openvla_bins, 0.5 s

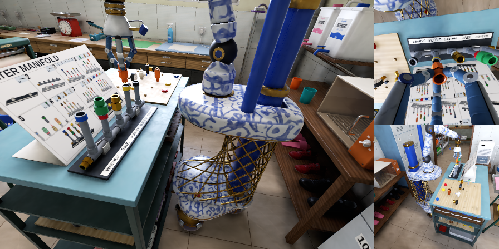R -228 -214 607, -7 83 55, -71 35 -61, 20, tips 0 -13 146, 19 12 146, -16 10 145. Base. Camera 1235, 6 -81 -58

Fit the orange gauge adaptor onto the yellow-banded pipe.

128 141 139 124 129 131 9 128 128 128 128 128 128 128 128 128 128 128 128
